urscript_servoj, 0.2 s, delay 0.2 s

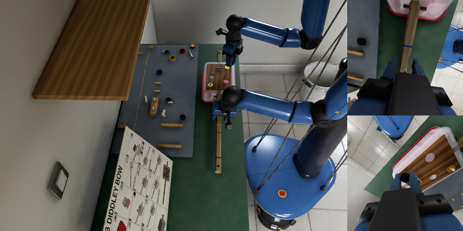R joints 19 -16 123 0 -108 -150, 318 -296 117, 0 0 -100, 75 67 0, 26. L joints -27 4 92 13 -84 -79, 442 -25 67, 9 -29 -95, -95 25 -17, 43. Torso joints 816. Base. Camera 687 723 1142, -4 -60 -80, -98 16 -8
servoj([0.3238, -0.2750, 2.1508, -0.0004, -1.8766, -2.6236]) # right
rq_move(185) # right
servoj([-0.4738, 0.0745, 1.6085, 0.2233, -1.4617, -1.3792]) # left
rq_move(139) # left
set_torso([0.816])
set_base([0.000, 0.000, 0.0000])

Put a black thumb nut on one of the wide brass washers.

rq_move(201) # right
servoj([-0.4825, 0.0841, 1.5530, 0.2226, -1.4132, -1.3807]) # left
set_base([0.000, 0.000, 0.0002])
